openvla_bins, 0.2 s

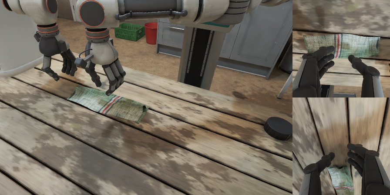R -312 -90 672, -2 78 62, 50 -53 68, 32, tips 0 -26 145, 23 24 147, 0 24 146, -23 24 147. L -129 -40 571, -2 78 62, -89 -29 34, 36, tips 0 28 145, 23 -26 147, 0 -26 147, -23 -26 146. Base. Camera 402, 2 -78 -62

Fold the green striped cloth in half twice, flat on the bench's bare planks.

128 128 128 128 128 128 66 128 128 128 128 128 128 128 128 128 128 128 128 125 147 142 128 121 122 74 128 128 128 128 128 128 128 128 128 128 128 128 128 128 128
